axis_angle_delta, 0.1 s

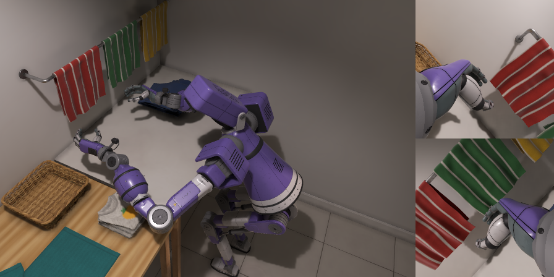R 661 -4 1055, 66 74 -8, 75 -66 9, 50, tips 15 14 124, 21 79 125, 4 79 125, -13 80 122. L 667 288 1051, 66 -75 -7, -75 -65 -10, 48, tips 15 -15 124, 21 -79 125, 4 -79 125, -13 -80 122. Base. Camera -186 1049 2032, 27 -67 -69, -91 -42 5

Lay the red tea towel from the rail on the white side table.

right position: 0.5 1.0 0.3; rotation: 0.86 0.07 -0.50 5.3; gripper: 5.0; thumb: 0.0 0.0 0.0; index: 0.0 0.0 0.0; ring: 0.0 0.0 0.0
left position: 0.3 0.7 0.6; rotation: -0.88 0.09 0.47 4.8; gripper: 4.9; thumb: 0.0 0.1 0.0; index: 0.0 0.0 0.0; middle: 0.0 0.0 0.0; ring: 0.0 0.1 0.0
